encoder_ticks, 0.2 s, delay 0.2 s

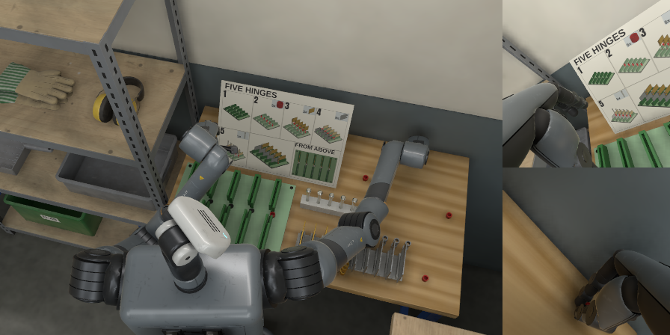R joints 32 41 0 37 29 -38 -8, 621 -661 20, -1 -24 -97, 96 -26 5, 0, tips 17 37 124, 24 51 125, 6 44 74, -13 40 66. L joints 33 -3 -35 115 -10 -115 40, 507 -7 284, 0 0 -100, -100 0 0, 96, tips 17 13 122, 29 -106 123, 6 -107 125, -18 -107 121. Torso joints 783. Base. Camera -288 -153 1537, 50 2 -86, 0 -100 -3
2417,2516,2052,2465,2379,1617,1952,0,17,37,124,24,51,125,6,44,74,-13,40,66,2422,2009,1654,3361,1940,742,2498,96,17,13,122,29,-106,123,6,-107,125,-18,-107,121,783,0,0,2048

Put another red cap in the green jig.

2388,2529,2069,2528,2377,1578,1961,17,17,24,124,26,69,125,6,44,74,-13,40,67,2422,2009,1653,3361,1939,742,2499,96,17,13,122,29,-106,123,6,-107,125,-18,-107,121,783,0,0,2048
